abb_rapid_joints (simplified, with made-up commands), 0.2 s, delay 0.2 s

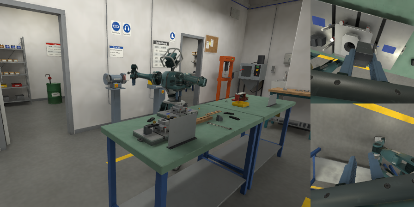R joints 120 84 -93 122 -72 110 118, 317 -362 223, 0 0 -100, -97 -24 0, 26. L joints 97 52 -83 78 -82 108 104, 499 336 181, -13 -5 -99, 96 -26 -11, 30. Torso joints 400. Base. Camera 1973 1058 502, -81 -54 -23, -56 83 3
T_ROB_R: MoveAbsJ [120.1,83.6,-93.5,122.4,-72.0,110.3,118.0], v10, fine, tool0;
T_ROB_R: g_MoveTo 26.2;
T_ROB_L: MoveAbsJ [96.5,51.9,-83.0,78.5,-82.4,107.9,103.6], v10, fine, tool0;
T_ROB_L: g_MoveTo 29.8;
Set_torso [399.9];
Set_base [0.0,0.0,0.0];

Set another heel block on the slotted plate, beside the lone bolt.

T_ROB_R: MoveAbsJ [120.1,83.7,-93.5,122.5,-72.0,110.3,118.0], v10, fine, tool0;
T_ROB_L: MoveAbsJ [95.1,45.7,-82.3,72.9,-86.2,105.2,70.2], v150, fine, tool0;
T_ROB_L: g_MoveTo 1.0;
